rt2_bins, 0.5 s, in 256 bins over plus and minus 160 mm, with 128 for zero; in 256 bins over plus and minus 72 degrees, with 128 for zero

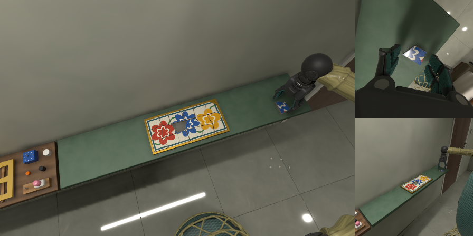R 549 -531 51, 0 1 -100, -99 -16 0, 70. Base. Camera 320 42 856, 39 -13 -91, -39 -92 -4

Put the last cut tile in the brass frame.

0 128 127 118 128 128 128 96 128 128 128
